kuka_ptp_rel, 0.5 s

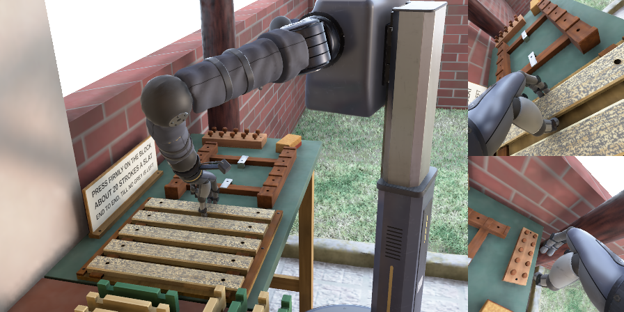R joints 41 60 -44 126 46 -79 48, 492 -245 216, -1 0 -100, 100 10 -1, 40, tips 15 18 124, 24 71 126, 6 75 125, -10 40 66, -22 38 60. L joints 74 70 -124 114 95 -17 -48, 345 240 15, 0 0 -100, -28 96 0, 48, tips 15 -15 124, 23 -78 125, 6 -78 125, -10 -40 66, -22 -39 59. Torso joints 774. Base. Camera -424 1211 691, 52 -76 -39, -83 -55 -5

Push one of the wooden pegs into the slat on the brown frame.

R: PTP_REL {A1 0.47, A2 -7.56, A3 -3.43, A4 -15.45, A5 -2.19, A6 9.42, A7 -10.87}
R: GRIP(23.1)
R: SET_thumb({thumb_x 0.0, thumb_y 6.6, thumb_z -0.4})
R: SET_index({index_x -0.5, index_y -2.6, index_z -0.4})
R: SET_middle({middle_x 0.0, middle_y -6.0, middle_z -0.4})
L: PTP_REL {A1 0.38, A2 0.34, A3 -0.08, A4 0.51, A5 -0.58, A6 -0.26, A7 0.63}
L: GRIP(30.0)
L: SET_thumb({thumb_x 1.5, thumb_y -20.4, thumb_z -4.3})
L: SET_index({index_x -0.8, index_y 8.1, index_z -1.8})
L: SET_middle({middle_x 0.0, middle_y 8.2, middle_z -2.7})
L: SET_ring({ring_x 0.0, ring_y -0.7, ring_z -2.5})
L: SET_little({little_x 0.8, little_y -1.0, little_z -2.5})
